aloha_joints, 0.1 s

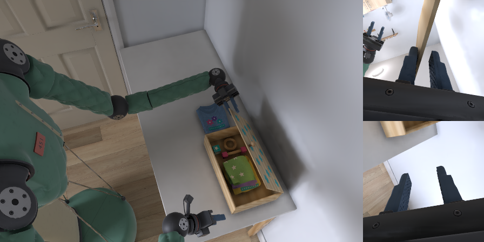R joints 37 72 -69 131 8 -59 -10, 642 -346 1027, 77 1 -64, 64 0 77, 40. L joints 29 5 -4 72 97 -87 69, 874 69 1046, 2 -100 1, 85 2 53, 19. Torso joints 891. Base. Camera 451 -537 2155, 14 49 -86, 96 -29 -1
[0.509, 0.094, -0.063, 1.264, 1.685, -1.516, 1.200, 0.18, 0.638, 1.253, -1.196, 2.289, 0.132, -1.028, -0.183, 0.37, 0.891, 0.000, 0.000, 0.000]

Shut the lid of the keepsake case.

[0.522, 0.115, -0.092, 1.257, 1.675, -1.572, 1.114, 0.21, 0.638, 1.253, -1.196, 2.289, 0.132, -1.028, -0.183, 0.37, 0.891, 0.000, 0.000, 0.000]
